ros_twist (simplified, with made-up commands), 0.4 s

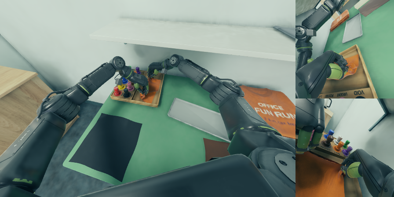R 668 -163 48, 19 20 -96, 67 69 27, 0, tips 19 47 122, 20 60 127, 3 50 124, -13 48 122, -28 50 109. L 523 -75 47, -1 -8 -100, 20 98 -8, 0, tips 21 -50 121, 23 -63 125, 7 -52 126, -13 -52 122, -28 -53 109. Base. Head -12 50. Camera 99 -17 499, 63 -13 -77, -21 -98 0

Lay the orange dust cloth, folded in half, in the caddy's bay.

right_twist: {linear: {x: 0.004, y: 0.003, z: -0.004}, angular: {x: 0.00, y: 0.00, z: 0.00}}
right_gripper: {position: 0.000}
right_thumb: {thumb_x: 0.000, thumb_y: 0.000, thumb_z: 0.000}
right_index: {index_x: 0.000, index_y: 0.000, index_z: 0.000}
right_middle: {middle_x: 0.000, middle_y: 0.000, middle_z: 0.000}
right_ring: {ring_x: 0.000, ring_y: 0.000, ring_z: 0.000}
right_little: {little_x: 0.000, little_y: 0.000, little_z: 0.000}
left_twist: {linear: {x: 0.004, y: 0.002, z: -0.003}, angular: {x: 0.00, y: 0.00, z: 0.00}}
left_gripper: {position: 0.000}
left_thumb: {thumb_x: 0.000, thumb_y: 0.000, thumb_z: 0.000}
left_index: {index_x: 0.000, index_y: 0.000, index_z: 0.000}
left_middle: {middle_x: 0.000, middle_y: 0.000, middle_z: 0.000}
left_ring: {ring_x: 0.000, ring_y: 0.000, ring_z: 0.000}
left_little: {little_x: 0.000, little_y: 0.000, little_z: 0.000}
cmd_vel: {linear: {x: 0.000, y: 0.000}, angular: {z: 0.000}}
head: {pan: 0.00, tilt: 0.00}
